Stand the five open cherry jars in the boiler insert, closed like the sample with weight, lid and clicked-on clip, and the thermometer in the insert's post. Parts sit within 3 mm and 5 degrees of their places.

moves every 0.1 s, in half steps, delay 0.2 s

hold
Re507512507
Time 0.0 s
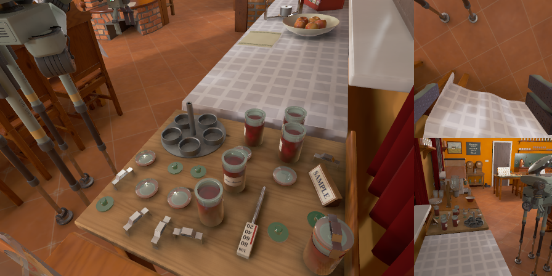C541 R406576523500600500513500599120e326550546

Re520532518
Re529544524
Re525534519
hold
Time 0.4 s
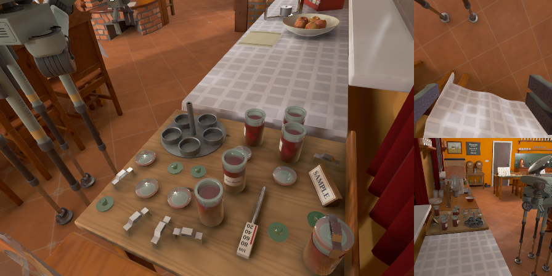C541 R406576523500600500513500599120e330556550

hold
hold
B502500499
B509497494
B521493484
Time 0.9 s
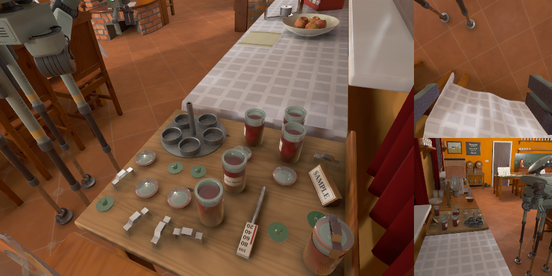C541 R406576523500600500513500599120e332558550

B534488475
B545485467
B552482461
B557480457
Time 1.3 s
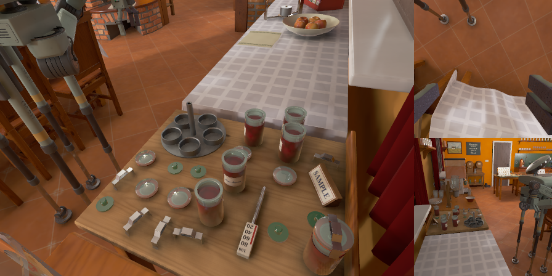C541 R419576512500600500518500598120e349558542

B558479456
B558479457
B553481460
B545485466
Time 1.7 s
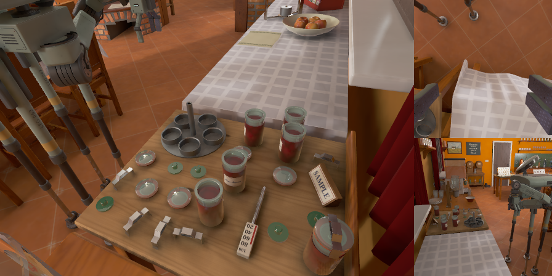C541 R446576484500600500531500595120e380558522

B533489475
B521493484
B509497493
hold
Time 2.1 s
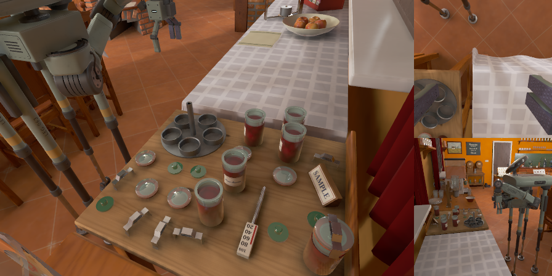C541 R463576461500600500539500592120e399558507

hold
hold
hold
hold
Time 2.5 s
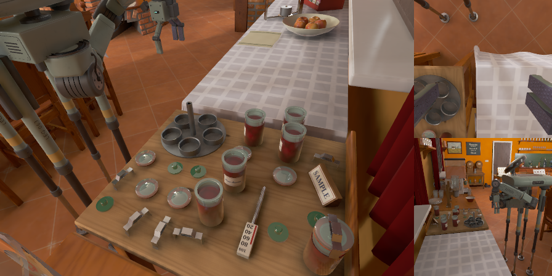C541 R463576460500600500540500592120e399558507

R509500489500500500460e500478493
R523500474500500500460e500450483
R542500451500500500460e523436474
R558500433500500500463e566456476
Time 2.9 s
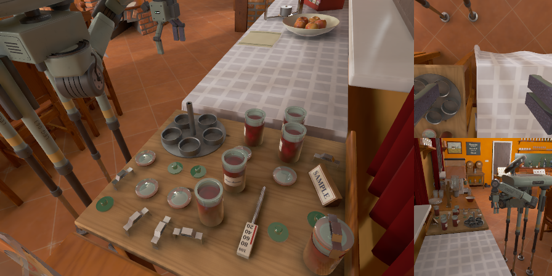C541 R466576458500600500540500592115e399553505

R570500422e598476476
R574500417e611490471
R572500415e611496464
R572500415e609502458
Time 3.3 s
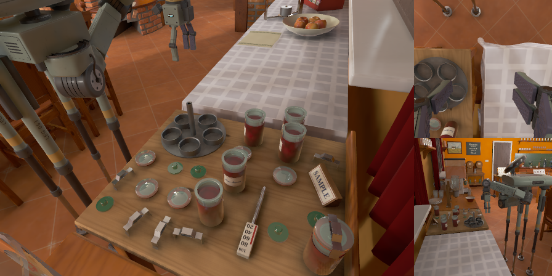C541 R478576444499600500540500592085e412546501

R574500414e604496449
R575500416499498498500e594492442
R575500416e590498437
R574502417e582500433
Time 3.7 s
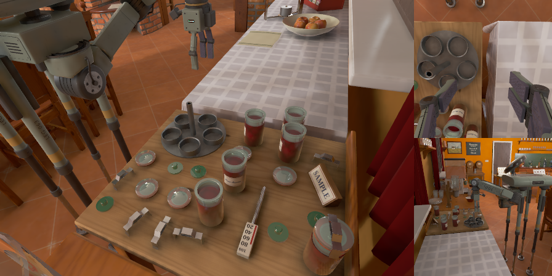C541 R496576423499600500539500592078e440544488

R574504414e576496427
R572508415e570496422
R571522421e563504426
R568542426e558516433
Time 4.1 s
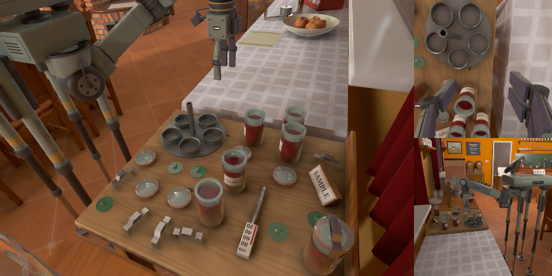C541 R511577405499600500539500592078e458543472

R563560429e552526439
R554566438
R541552454
R527536472
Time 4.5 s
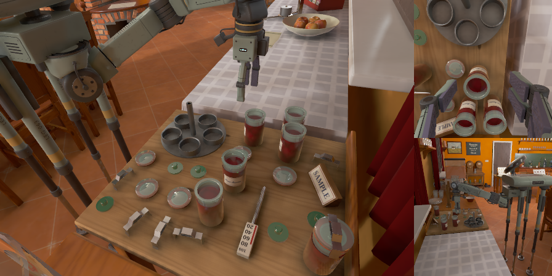C541 R525588390499600500539500592078e469548458

R514518488
R505508497
hold
hold
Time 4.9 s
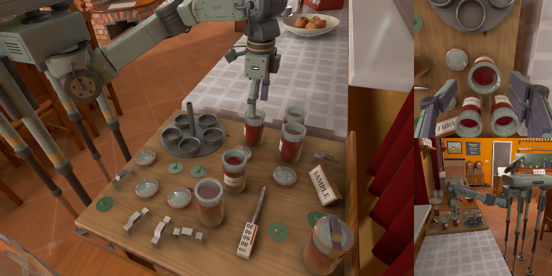C541 R528593386499600500539500592078e472551454

hold
hold
hold
R500500503
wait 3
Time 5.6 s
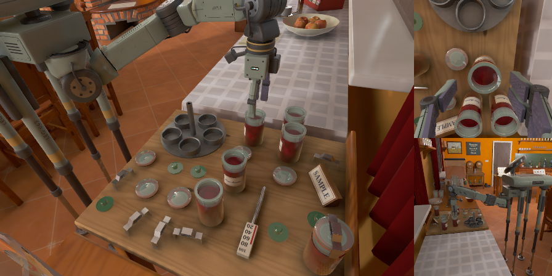C541 R528593386500600500539500592078e472551454

R501516502
R502534503
R502542503e501514512
R501542502
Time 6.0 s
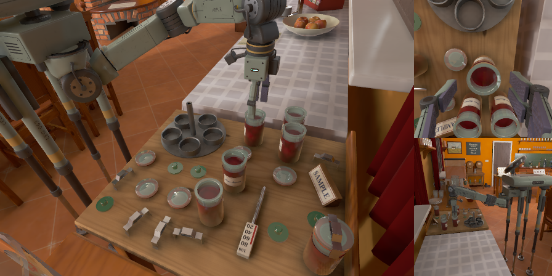C541 R529596387500600500539500592078e473553455

R500532500
R500524500
R500516500
R500510500
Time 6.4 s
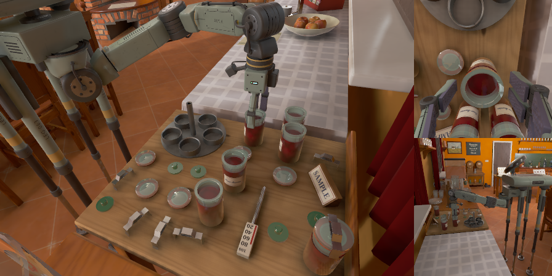C541 R529604387500600500539500592078e473556457

hold
hold
R500500500500498500473
hold
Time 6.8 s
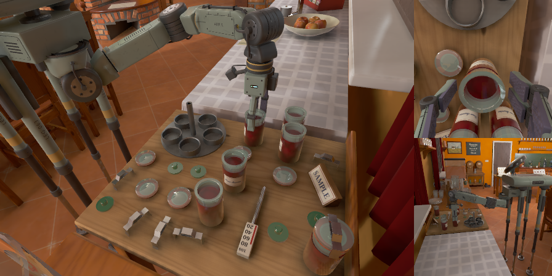C541 R529605387500600500539500592078e473556457

hold
hold
hold
hold
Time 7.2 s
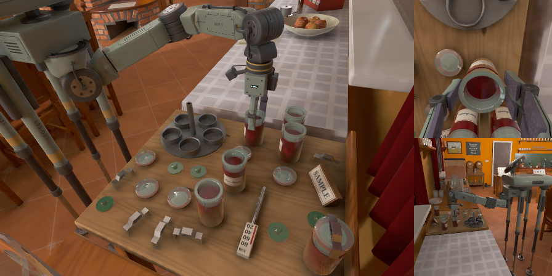C541 R529605387500600500538500592058e473556457

hold
R500500500500502500493
R500498500500502500504
R500488500
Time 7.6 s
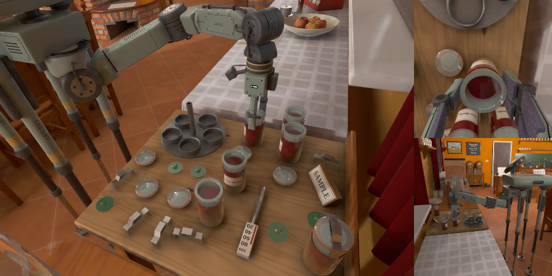C541 R529605387500600500539500592057e473556457

R497472502
R482450513e482468510
R464438525e471464528
R439450542e459472553
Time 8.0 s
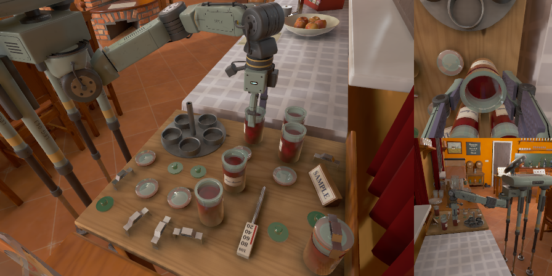C541 R527600388500600500539500592057e472554458

R421472555e448484573
R411488565e440492581
R410496563e436498579
R412504562e435502575
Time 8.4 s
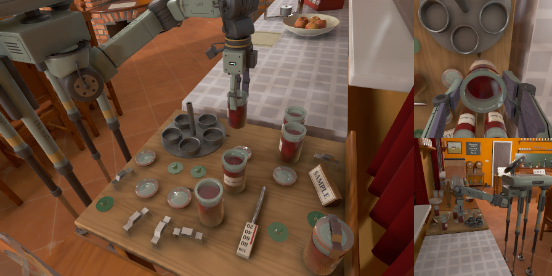C541 R512593399501600500539500592057e461549472

R421508555e440508564
R439510542e453510548
R462510526e469508529
R484506511e486502512
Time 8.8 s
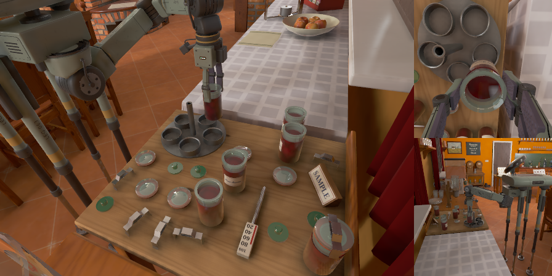C541 R496594410501600500539500592057e448551486

Re496502505
hold
hold
R498512501
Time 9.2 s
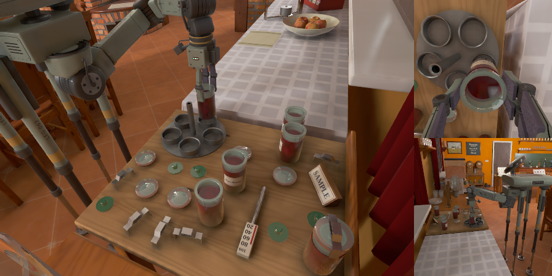C541 R494595412500600500539500592057e447551487

R497528502
R497532502
R498526501
R500518500
